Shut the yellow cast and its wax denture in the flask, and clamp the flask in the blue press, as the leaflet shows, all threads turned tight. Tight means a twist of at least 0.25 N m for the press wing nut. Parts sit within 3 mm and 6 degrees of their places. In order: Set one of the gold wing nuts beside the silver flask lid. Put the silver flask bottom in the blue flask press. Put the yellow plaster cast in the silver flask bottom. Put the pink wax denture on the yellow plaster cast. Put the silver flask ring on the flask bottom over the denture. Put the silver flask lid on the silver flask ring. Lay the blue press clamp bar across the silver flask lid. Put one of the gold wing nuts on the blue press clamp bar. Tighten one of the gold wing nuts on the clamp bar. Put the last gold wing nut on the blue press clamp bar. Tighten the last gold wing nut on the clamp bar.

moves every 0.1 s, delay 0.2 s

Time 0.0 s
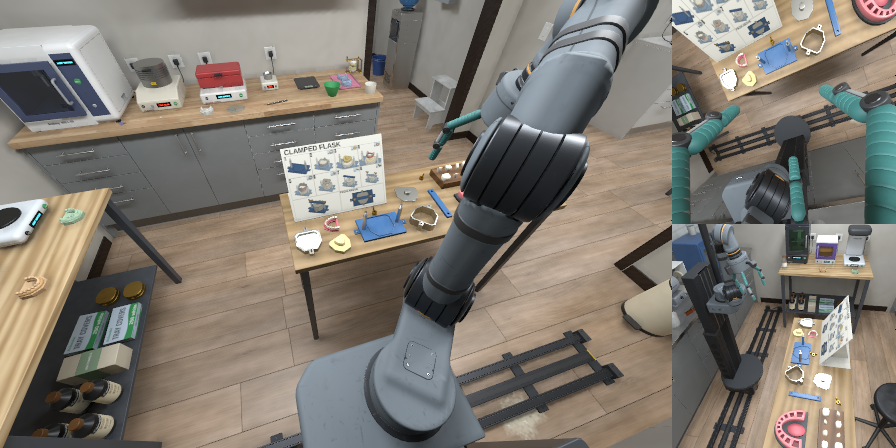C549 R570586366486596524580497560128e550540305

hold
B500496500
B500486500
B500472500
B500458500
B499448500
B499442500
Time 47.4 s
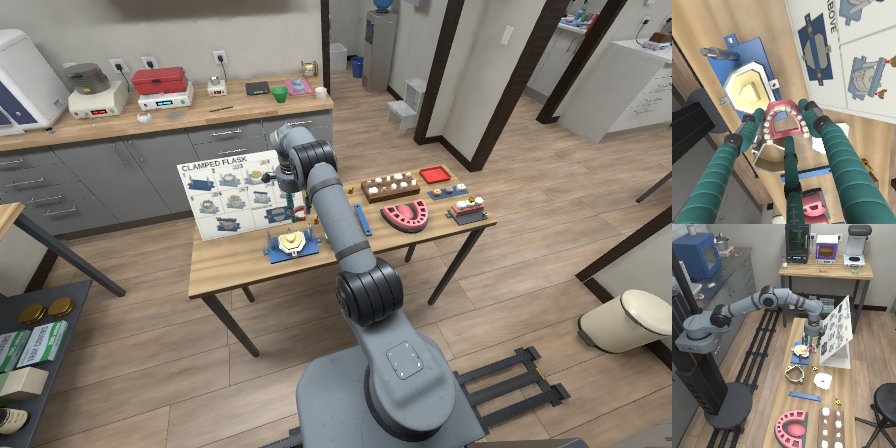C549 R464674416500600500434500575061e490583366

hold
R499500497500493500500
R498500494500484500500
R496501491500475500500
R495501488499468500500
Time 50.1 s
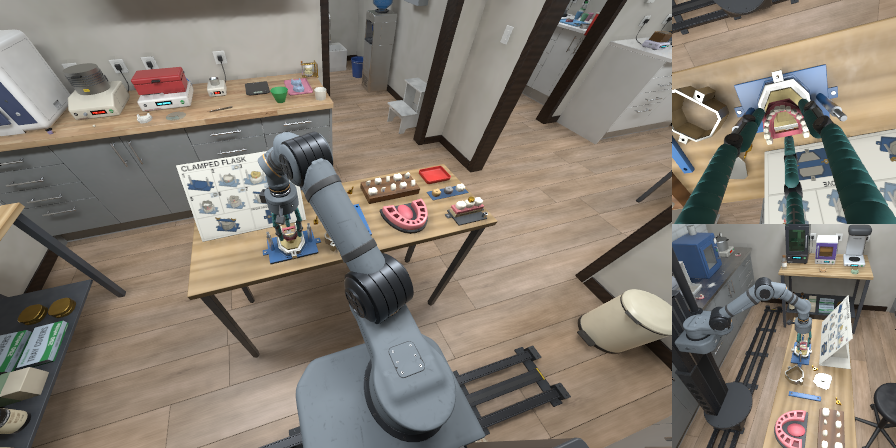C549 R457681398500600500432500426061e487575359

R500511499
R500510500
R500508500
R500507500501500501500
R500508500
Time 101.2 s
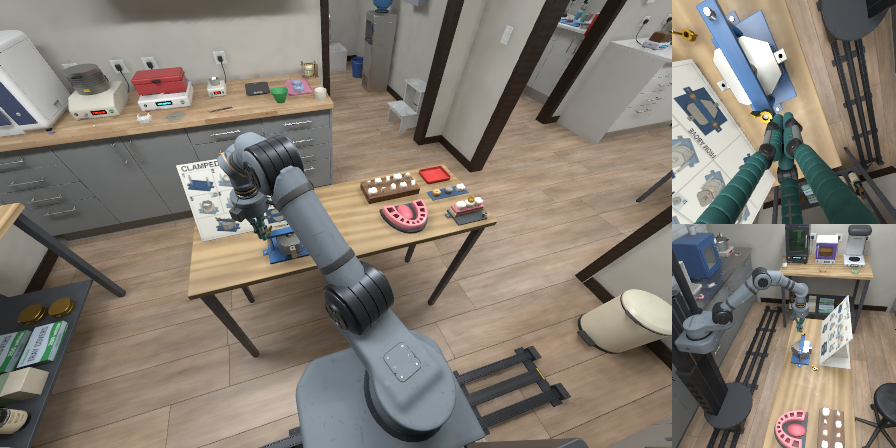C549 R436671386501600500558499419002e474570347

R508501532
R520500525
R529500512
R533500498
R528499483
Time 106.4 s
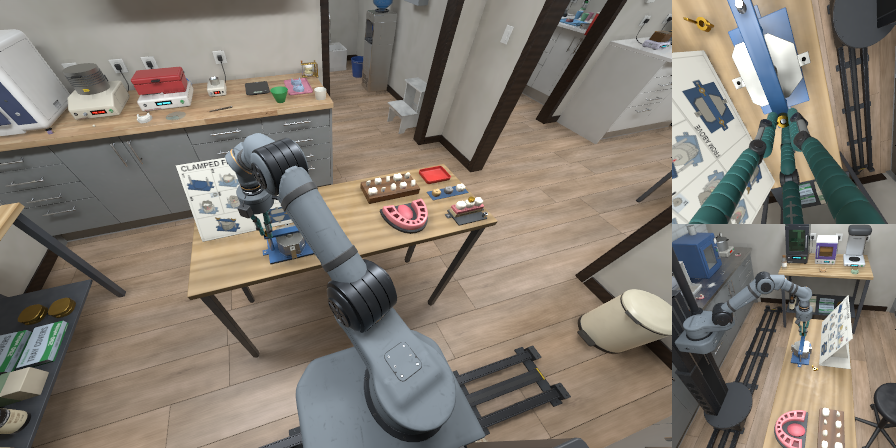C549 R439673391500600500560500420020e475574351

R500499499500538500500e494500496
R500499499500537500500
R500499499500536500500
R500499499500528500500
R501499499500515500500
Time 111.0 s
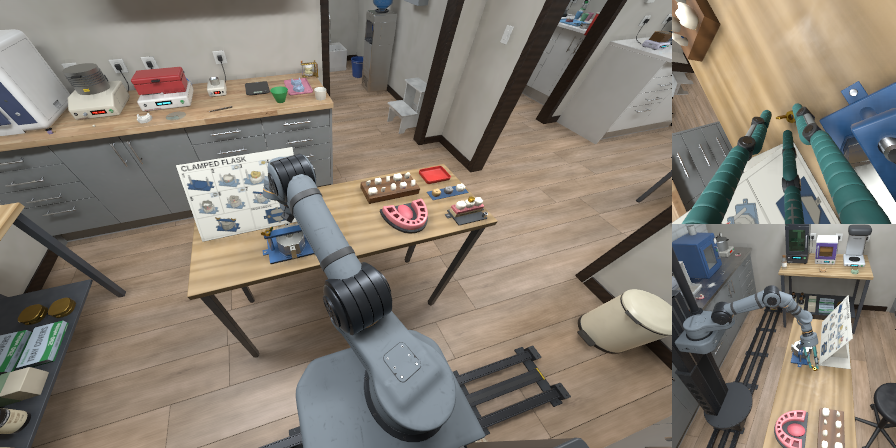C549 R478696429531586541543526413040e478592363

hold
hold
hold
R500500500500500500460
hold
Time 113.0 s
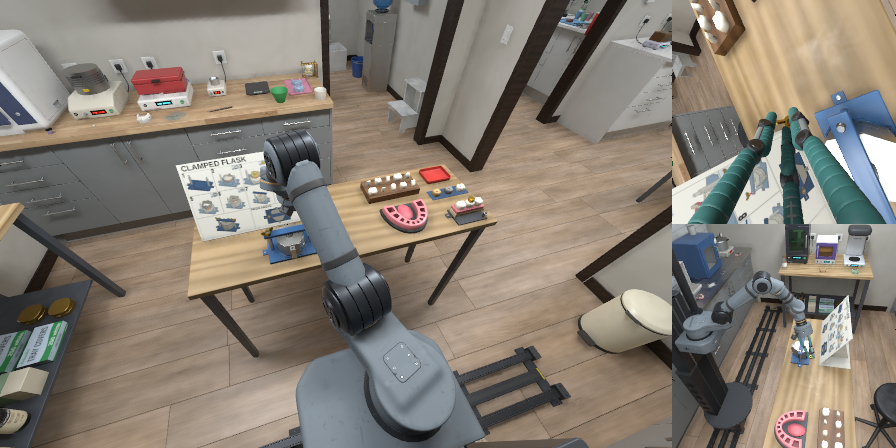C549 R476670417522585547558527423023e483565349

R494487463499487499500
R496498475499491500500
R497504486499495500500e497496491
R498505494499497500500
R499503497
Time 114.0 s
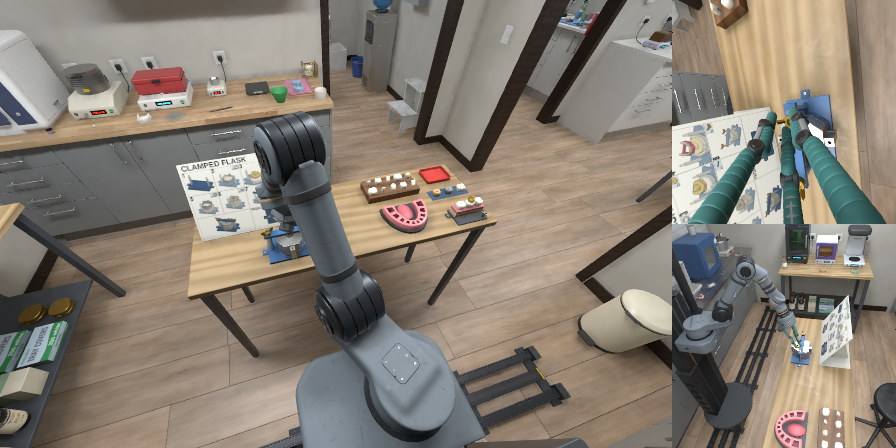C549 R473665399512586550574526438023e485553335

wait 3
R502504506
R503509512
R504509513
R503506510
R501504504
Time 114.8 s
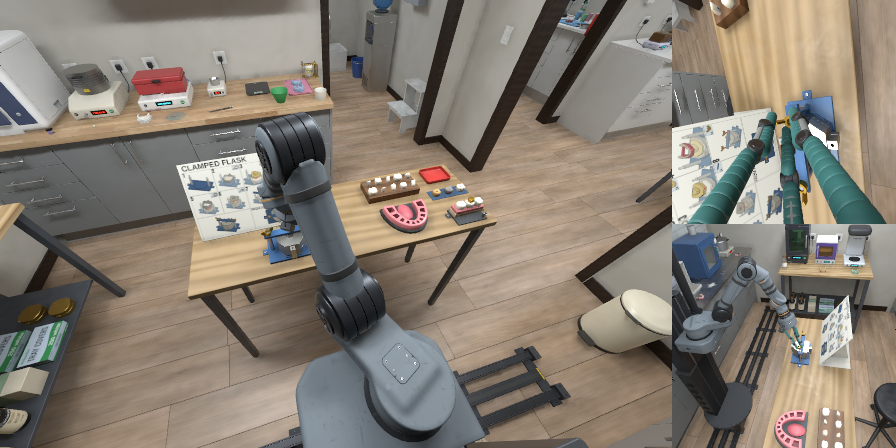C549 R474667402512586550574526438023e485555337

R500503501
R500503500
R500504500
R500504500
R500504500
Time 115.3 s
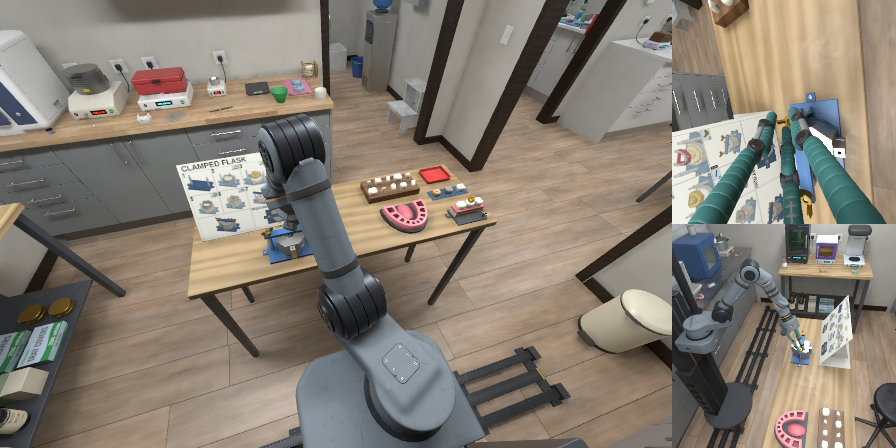C549 R475670404512586550574526438023e485557340

hold
hold
R500503500499500500516
hold
hold
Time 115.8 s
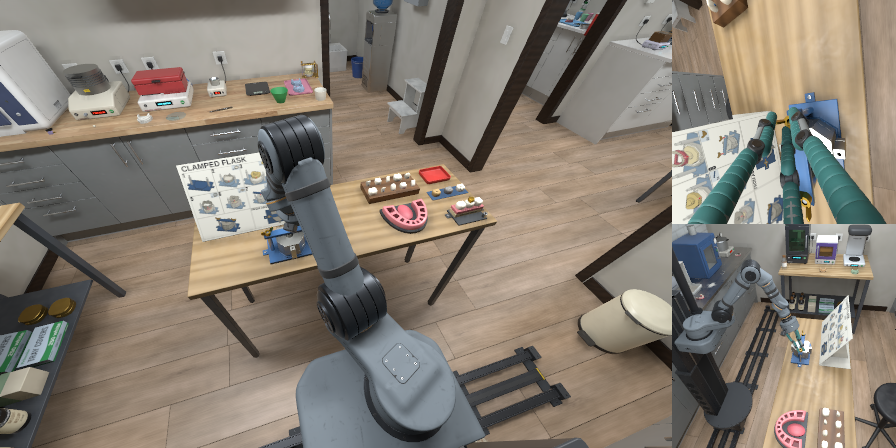C549 R475670404512586550574526438023e484557341

hold
hold
hold
R500499500
hold
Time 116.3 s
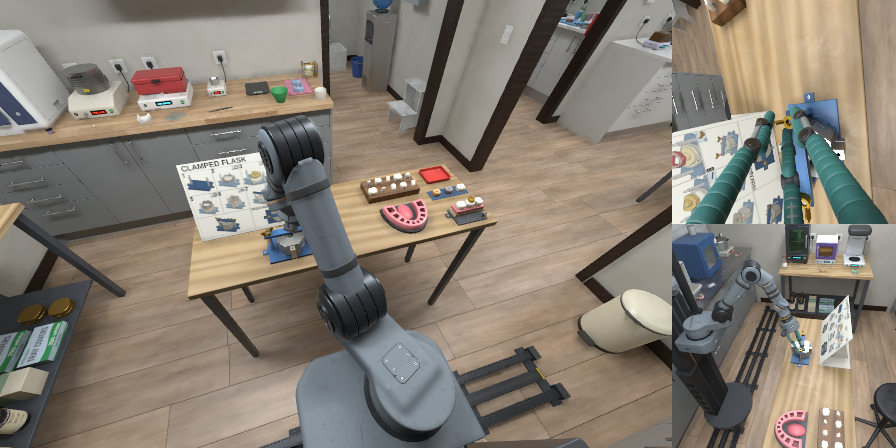C549 R475671404512586550574526438033e484558341

R500498500500501500500
R499490500499502501500
R498482500497503502500
R498482499493506505500
R495488498489509507500
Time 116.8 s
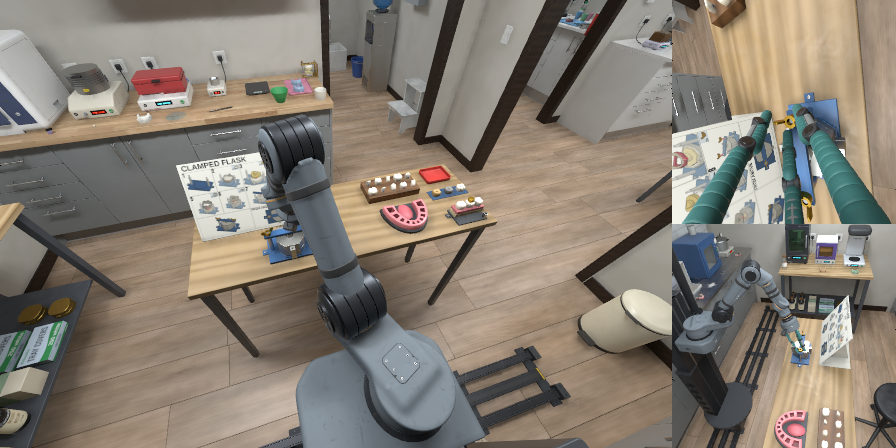C549 R475668404512587549572526436039e486555339

R493495499486511508500
R491500498484513509500
R490502497482516510500
R489503496480517510500
R490503496482515508500
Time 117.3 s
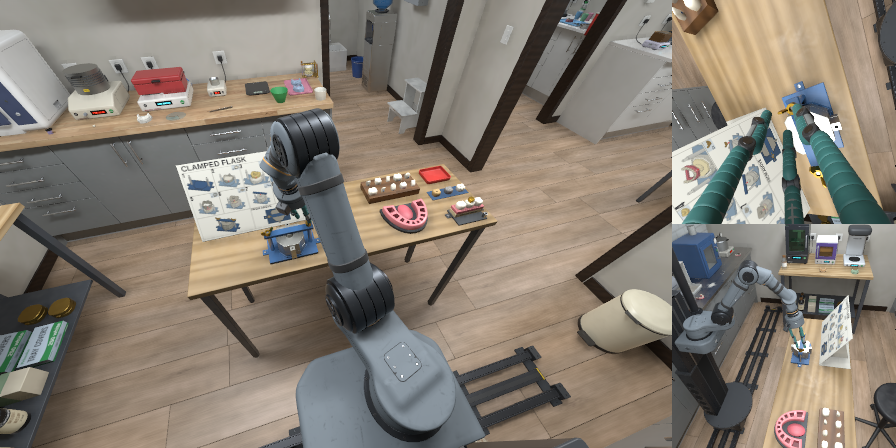C549 R472663403508595529557519420039e491556343

R492502497486512506500
R496501498492507503500
R499501499
hold
hold
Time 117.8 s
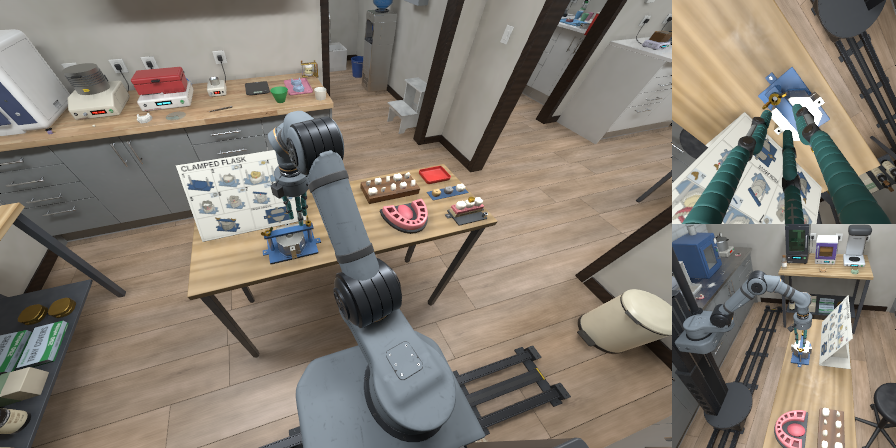C549 R467664402500600500535500406039e492565355

hold
R500500500500500500461
hold
hold
hold
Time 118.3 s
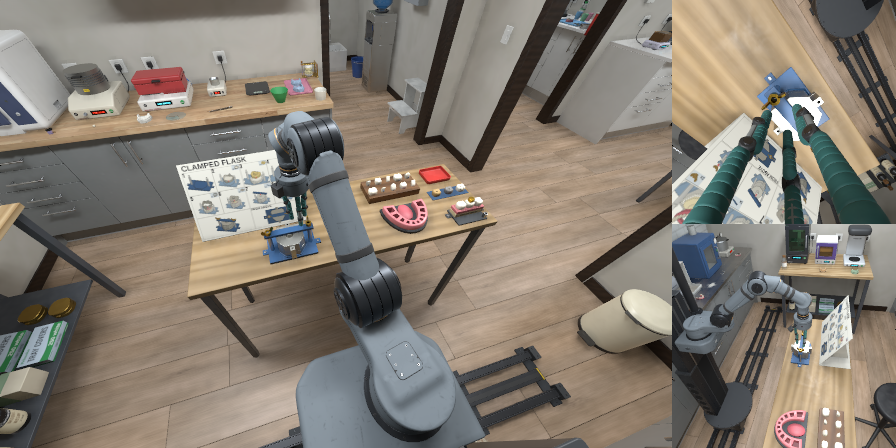C549 R467664402500600500535500406036e493565355

hold
hold
hold
hold
R500501500
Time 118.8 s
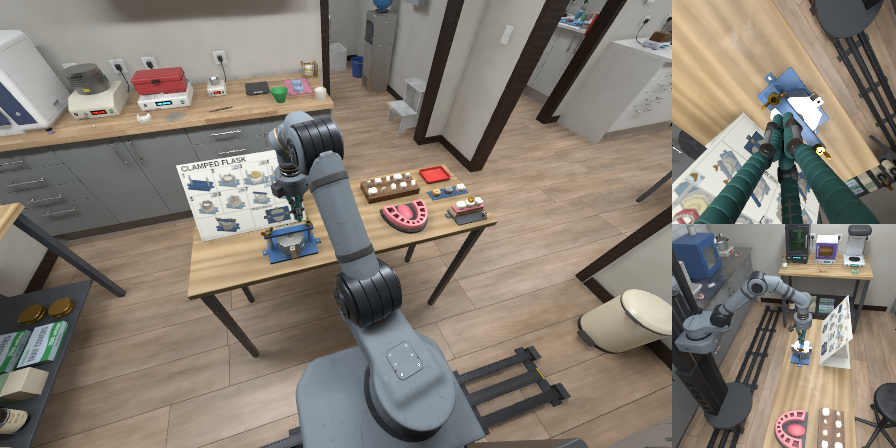C549 R467664402500600500535500406002e493565355

R500507500
R500514501
R500514504501499501500
R501511508
R507505516500500500500
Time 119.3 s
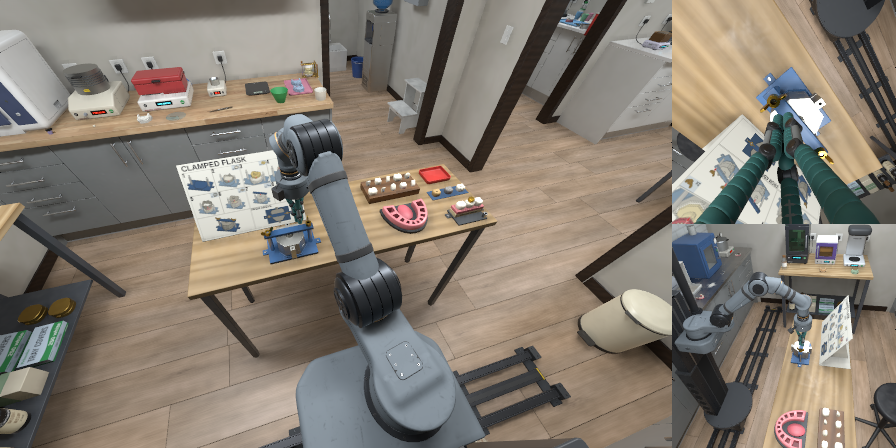C549 R467669402500600500536500407002e492567356

R514501523
R523500518
R529501507
R530500491
R524499478
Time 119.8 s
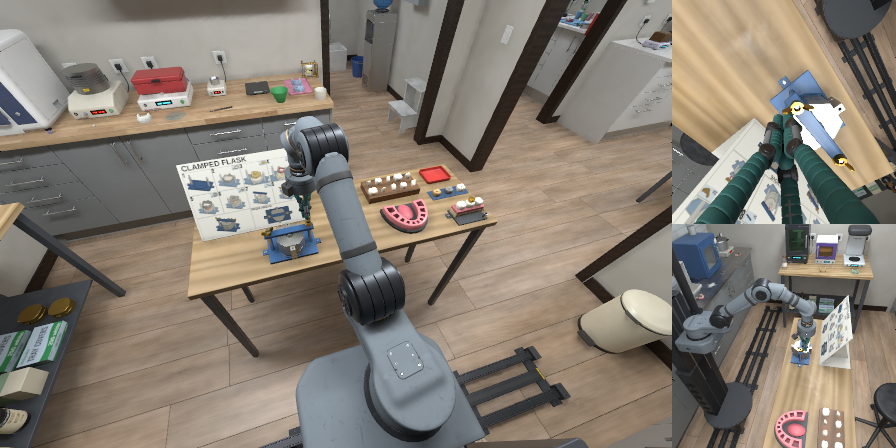C549 R474670410500600500536500407002e496571361

R510499470
R495500468
R480501474
R470500485
R468500501
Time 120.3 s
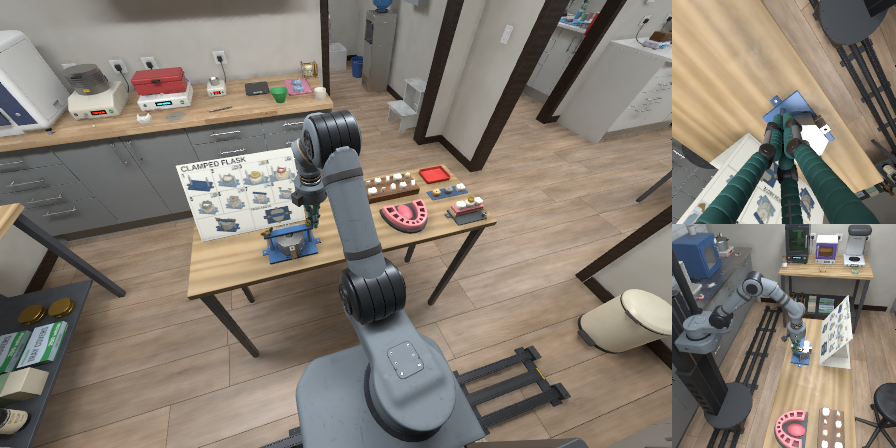C549 R479670398500600501535501406002e499561354

R472501516
R484501527
R496501532
R513500529
R525500521
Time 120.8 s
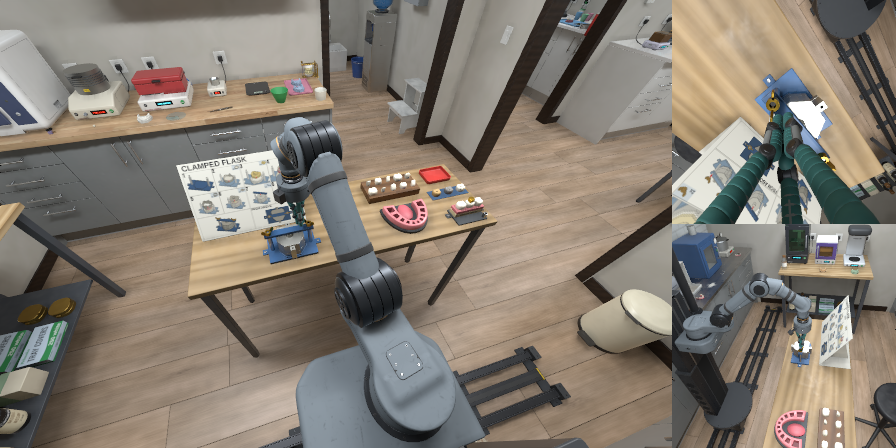C549 R468670403501600499536499407002e492568357

R531500506
R531500491
R523500477
R511500469
R494500469
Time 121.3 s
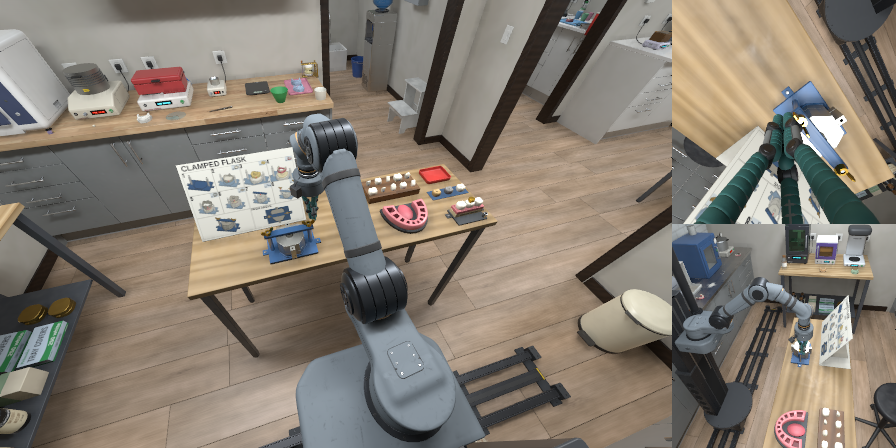C549 R481671406499600501536501407002e501566359

R480500474
R471500486
R467500500
R472501516
R483501527
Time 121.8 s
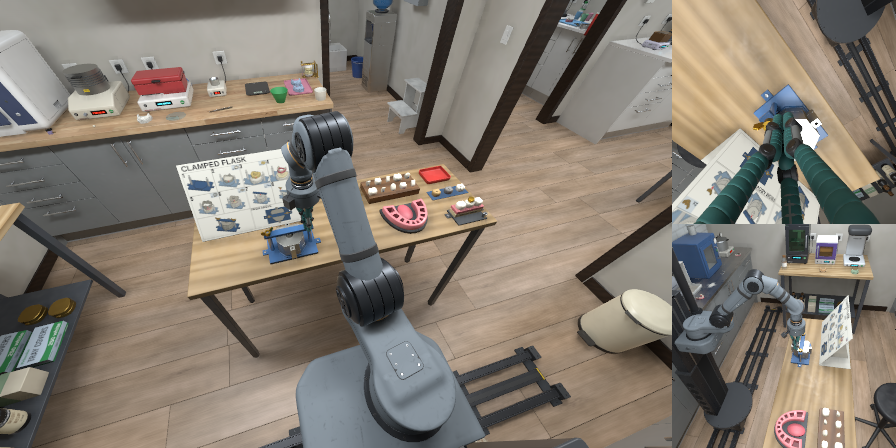C549 R472671397501600500536500407002e494563354

R498501532
R514501530
R526500519
R532500506
R530500490
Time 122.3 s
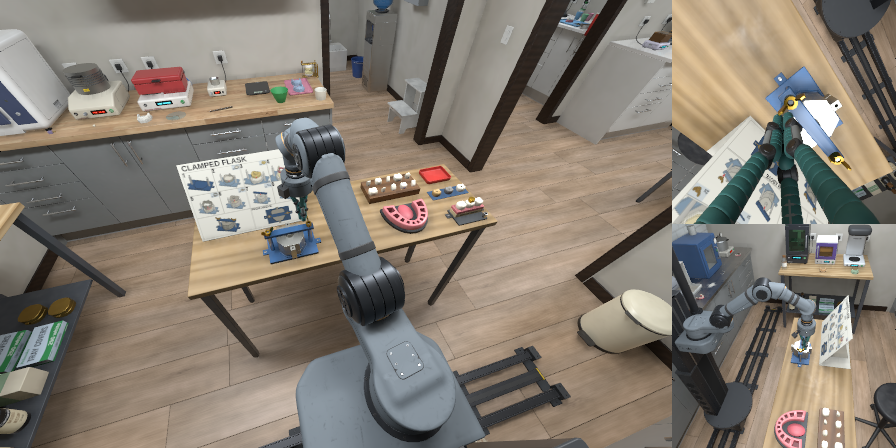C549 R472671410500600500536500407002e496572362

R523500478
R510499470
R495500468
R480501475
R470500485
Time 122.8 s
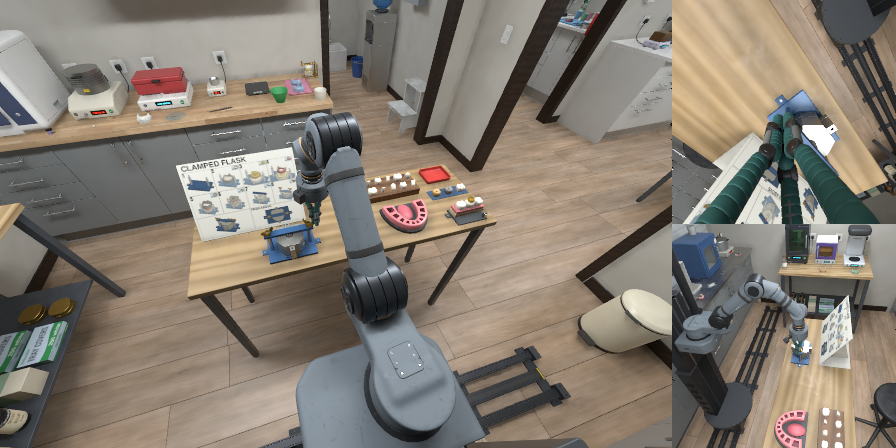C549 R481671401499600501535501406002e501564357

R467500501
R471501516
R485501527
R498500532
R513500529
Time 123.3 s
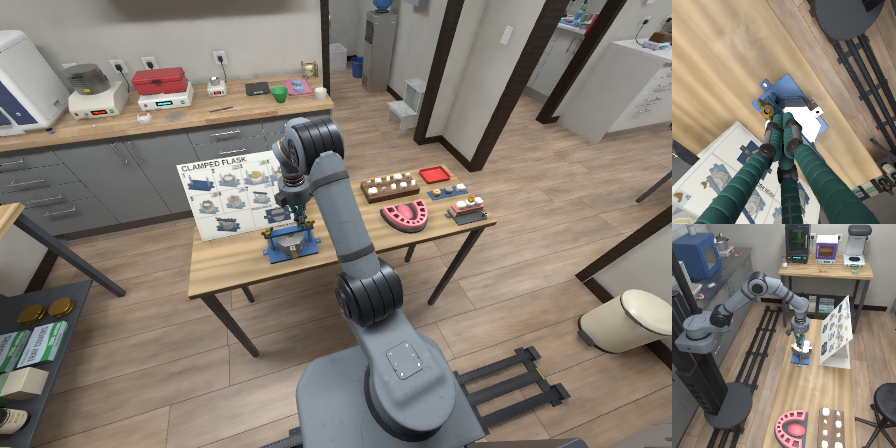C549 R468671400501600499535499406002e493566356

R525501521
R531500505
R532500491
R523500477
R510500468e501480482
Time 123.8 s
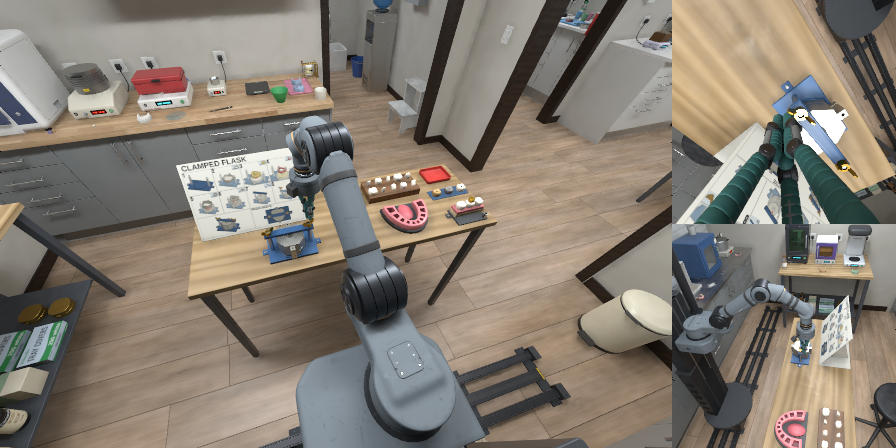C549 R479671409499600501536501407002e500568361

R493500469e490485481
R480500474
R471501487
R468500501
R475500516
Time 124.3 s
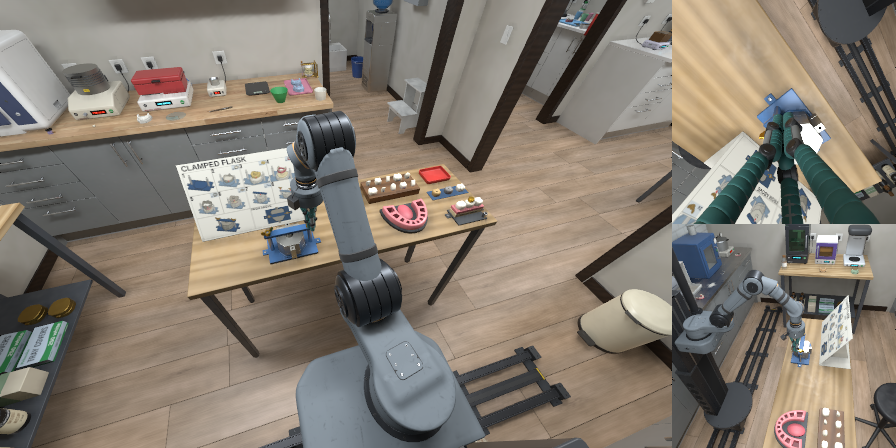C549 R477671396500600500535500406002e498562354

R485499524
R493490519
R498482508
R500486500
R500495498
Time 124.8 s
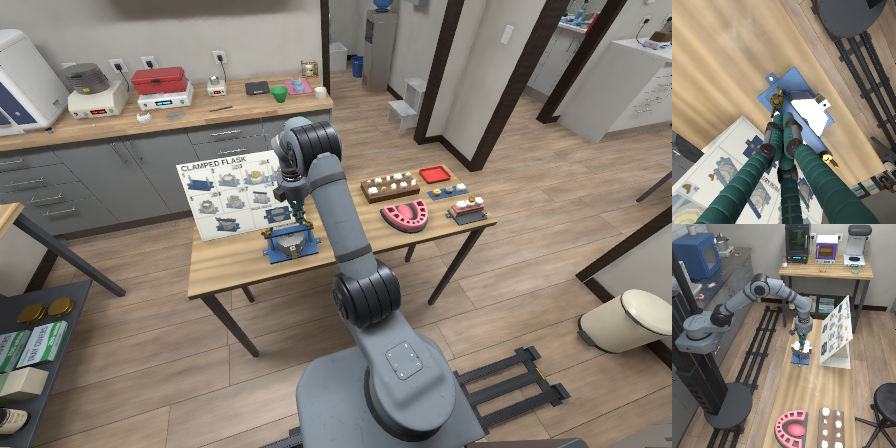C549 R467669403500600500536500407002e492568357

hold
hold
hold
hold
R507499500500502500540
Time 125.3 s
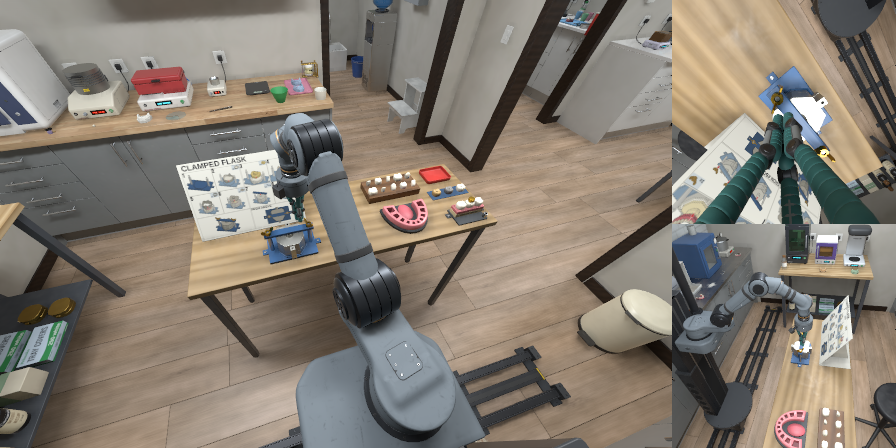C549 R467666403500600500536500407002e492566356

R514499500500503500540
R517498499500504500540
R516498499500504500540
R510501500
R503505500
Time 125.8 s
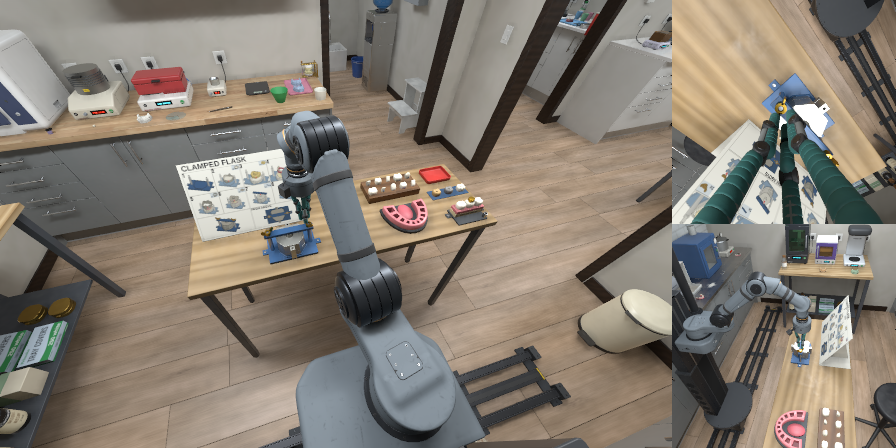C549 R473666403500600500531500405022e496564356

R500511500
R499515500
R500516499
R500513500
R500508500
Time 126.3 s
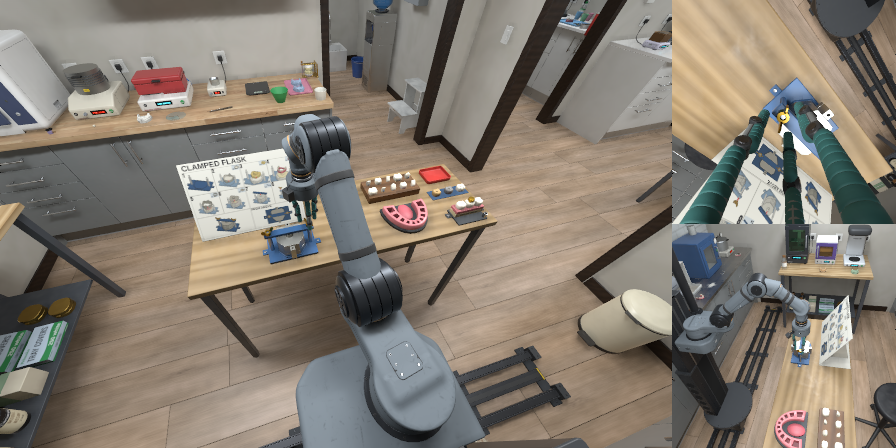C549 R474671403500600500530500405046e496566357

hold
hold
hold
R500500500500500500460
R500500500500500500460
R500500500500500500460
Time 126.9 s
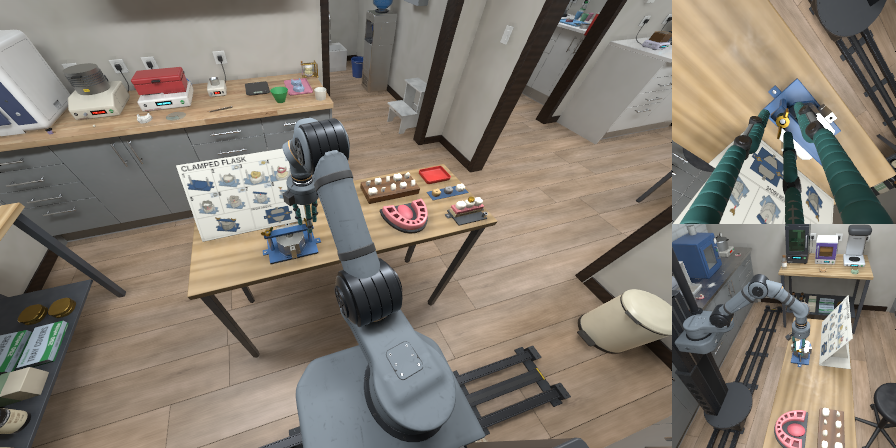C549 R474674403500600500530500405046e495567358

R500500500500500500460
R500500500500500500465
hold
hold
hold
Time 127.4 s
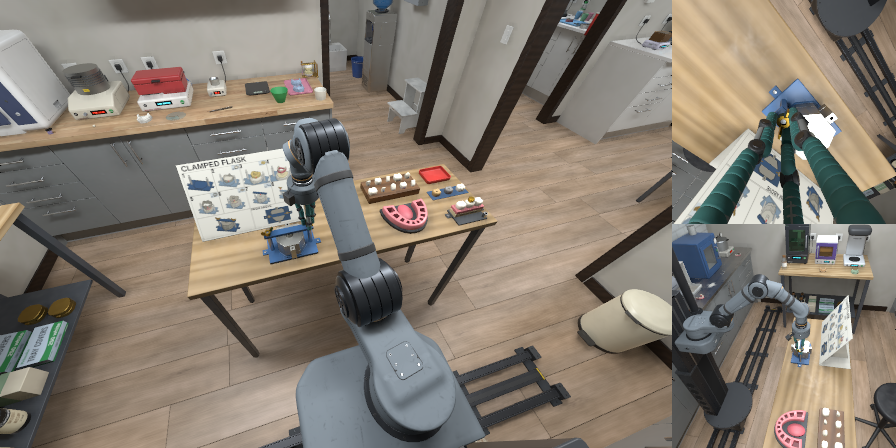C549 R475674403500600500530500405021e495567358

hold
hold
R499499499500510500500
R499499499500530500500
R499499500500542500500
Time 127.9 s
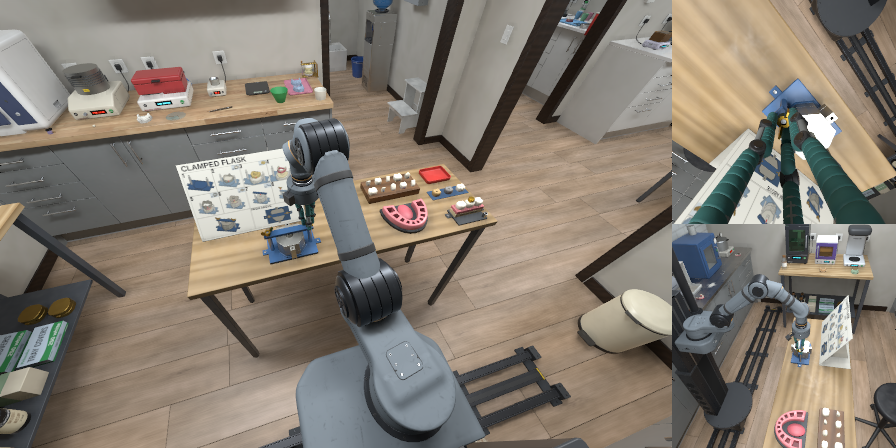C549 R474674403500600500525500403020e495567358

R499499500500542500500
R499499500500539500500
R500499500500537500500
R500499500500528500500
R500499500500514500500
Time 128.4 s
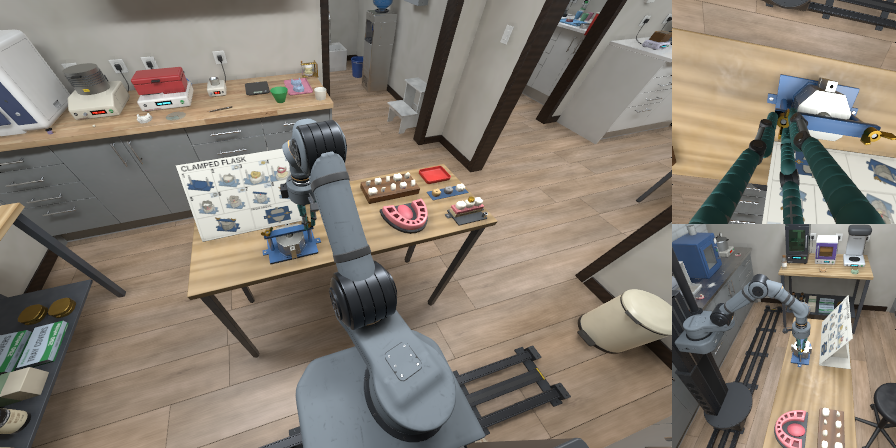C549 R474674403500600500459500409020e494567358

hold
hold
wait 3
R500498499
hold
hold
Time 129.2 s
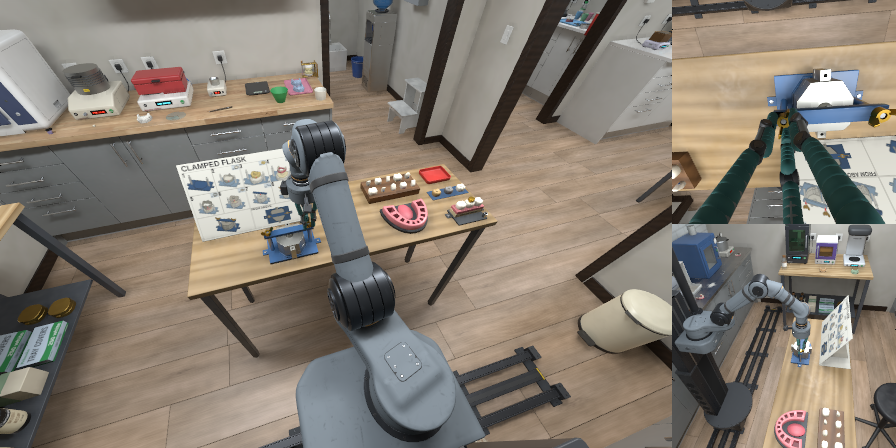C549 R474674403500600500444500417020e494568357

R500498500500513500500
R500498500500521500500
R500498499500516500500
hold
hold
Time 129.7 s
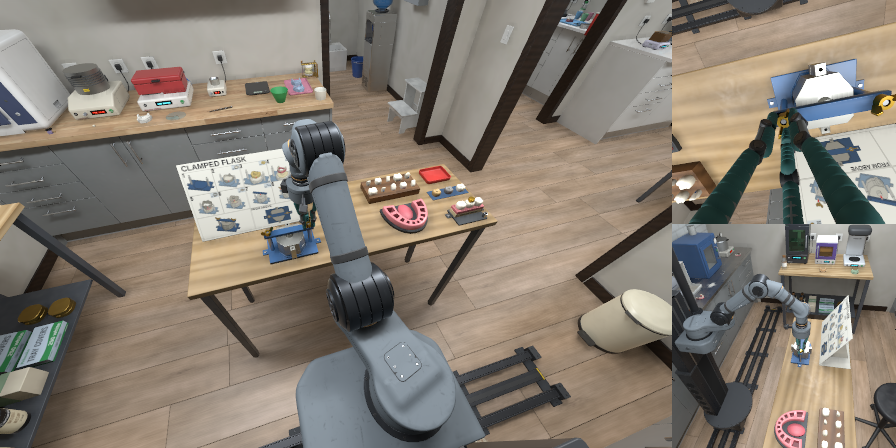C549 R474674403500600500431500427020e493568357

R500498499500504501500
hold
R500498499500504501536
hold
hold
hold
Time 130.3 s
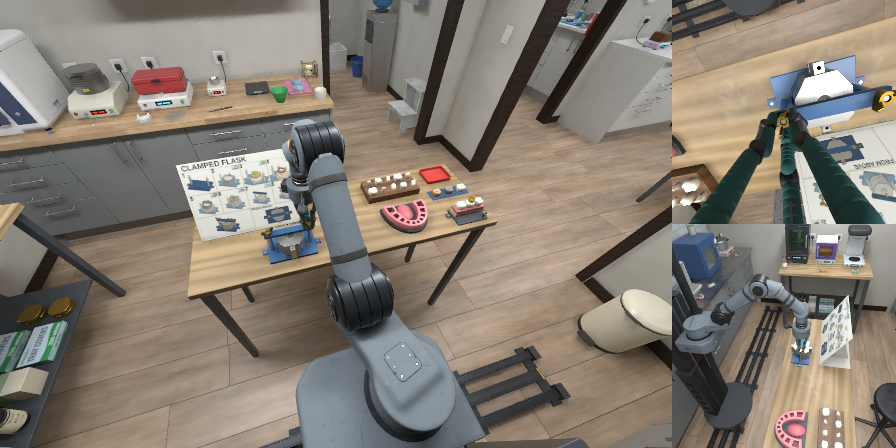C549 R474674403500600500430500429020e493568357

hold
hold
hold
hold
R500493499501499501500
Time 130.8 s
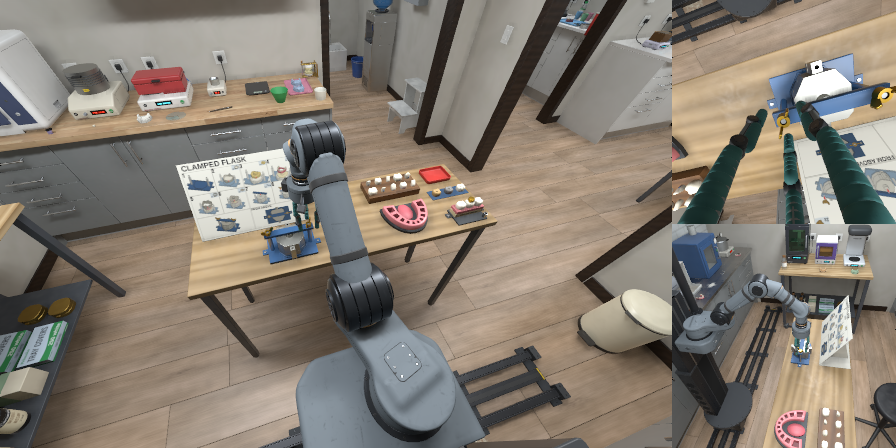C549 R474673403500600500428500431056e494567357

R499481497502497502500
R496472491505492507500
R492469481509486514500
R491472477512483517500
R492479478512484516500e521473466
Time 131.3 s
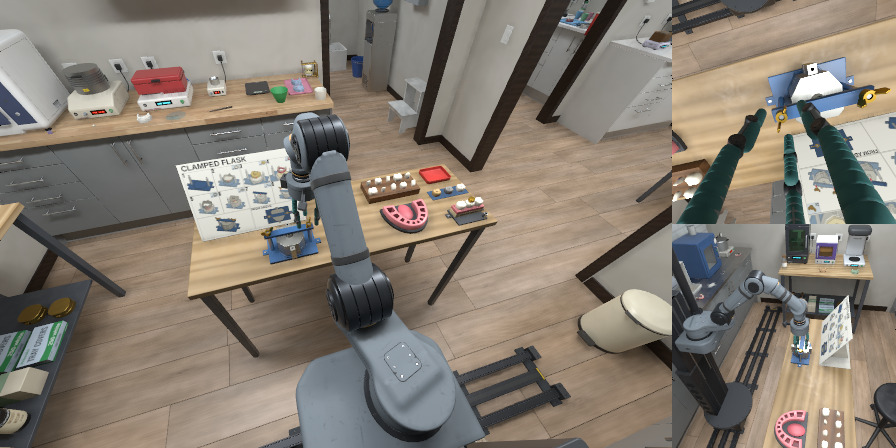C549 R474666401494600504432499427056e496561352

R493486482511486513500e518482474
R493489485510488511500
R495491487509490509500
R496491489508491508500
R496494492506494506500
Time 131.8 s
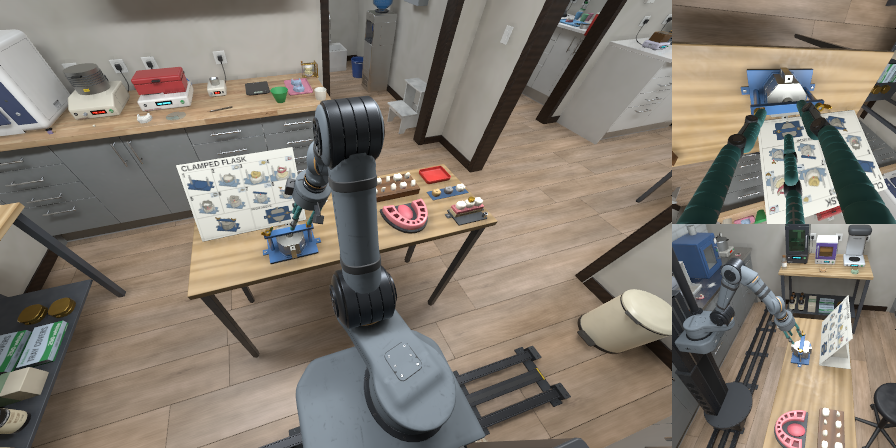C549 R470655390465592519455502411056e508547335

R497497497503497503500
hold
R500500500
hold
hold
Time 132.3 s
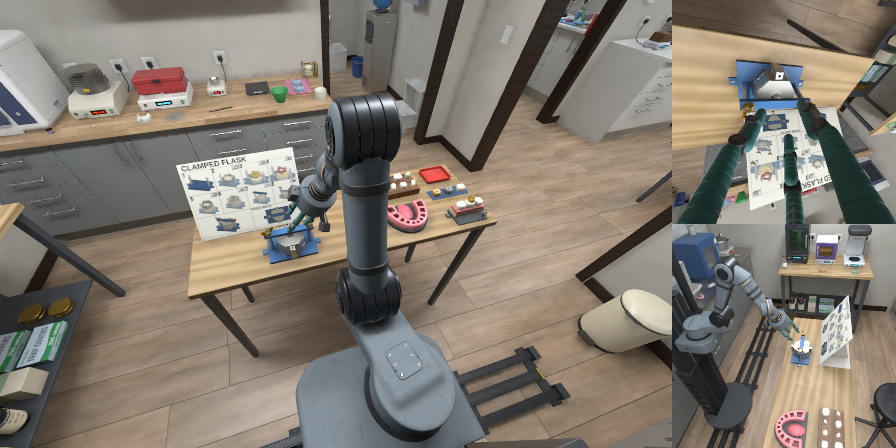C549 R468653387456586524463507407056e512545331

hold
hold
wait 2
R500501500
hold
hold
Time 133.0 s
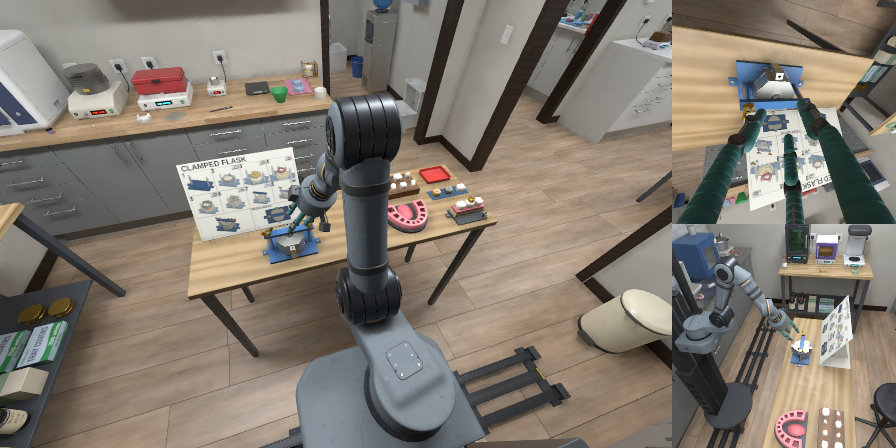C549 R468653387456586524463506407056e511545331

hold
hold
hold
hold
hold
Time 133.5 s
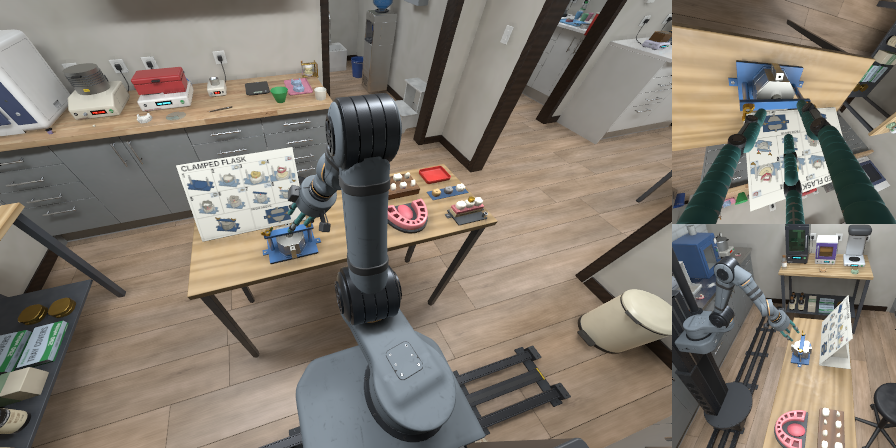C549 R468653387456586524463506407056e511545332

hold
hold
hold
hold
hold
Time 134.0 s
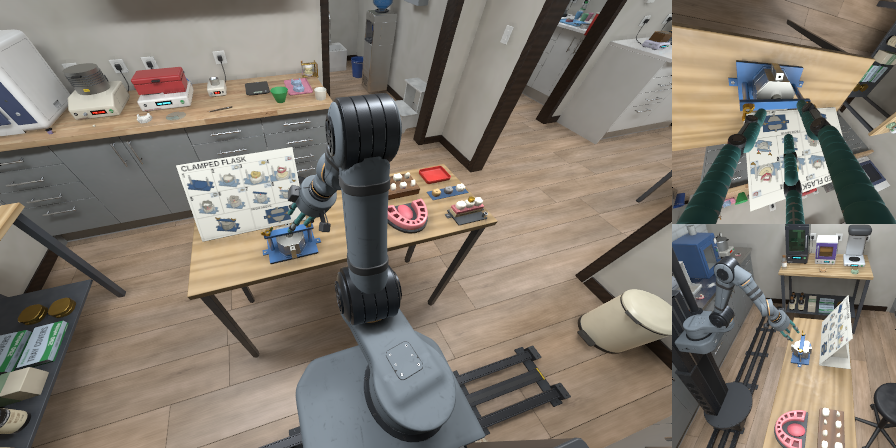C549 R468653387456586524463506407056e511545332

done
